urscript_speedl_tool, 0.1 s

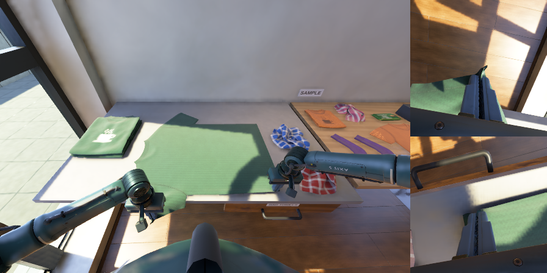R 296 594 351, 0 100 9, -100 0 0, 2. L -189 590 237, 0 100 -1, -100 0 -1, 3. Base. Head 0 41. Camera 1420, 0 66 75, 100 0 0

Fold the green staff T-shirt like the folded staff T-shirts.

speedl(in_tool([0.133, 0.000, -0.008, 0.01, 0.13, 0.00]), a=5) # right
rq_move(255) # right
speedl(in_tool([0.135, 0.000, -0.001, -0.08, -0.03, 0.00]), a=5) # left
rq_move(255) # left
set_base([0.000, 0.000, 0.00])
set_head([0.00, 0.00])
